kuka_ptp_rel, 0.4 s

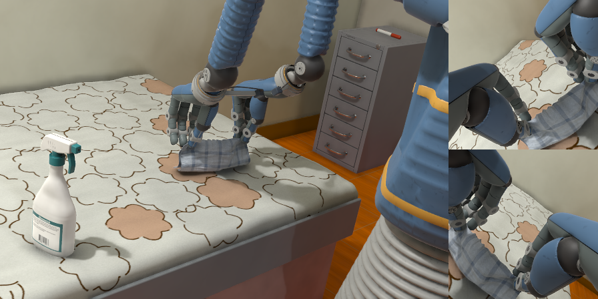R joints 106 -10 3 106 25 44 -2, 672 -228 550, 11 -5 -99, 97 -23 12, 0, tips 27 59 200, 38 80 200, 8 78 198, -22 81 194. L joints 100 -13 14 78 -15 20 -11, 748 -68 550, 11 -5 -99, -79 61 -12, 0, tips 28 -68 197, 37 -92 199, 6 -82 200, -22 -82 194. Torso joints 141. Camera -131 1452 1303, 41 -82 -40, -85 -50 14

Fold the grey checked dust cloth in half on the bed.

R: PTP_REL {A1 -8.21, A2 -0.24, A3 4.21, A4 0.95, A5 2.89, A6 18.76, A7 -2.57}
L: PTP_REL {A1 -4.60, A2 2.46, A3 -0.29, A4 7.09, A5 0.24, A6 18.90, A7 -5.87}
SET_torso({t1 -2.5})
